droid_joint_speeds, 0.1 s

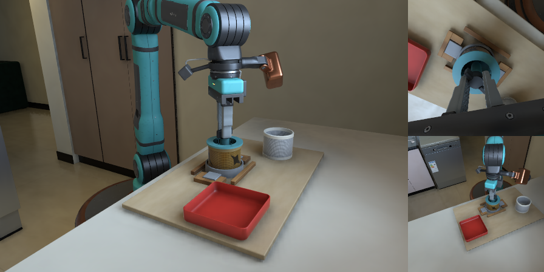R joints 37 0 100 0 80 -76, 535 -357 111, 0 0 -100, -63 78 0, 22. Camera 775 -963 321, -41 85 -32, 90 43 -2

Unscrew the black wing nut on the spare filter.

[0.00, 0.00, -0.01, 0.00, 0.01, -2.03, 0.89]
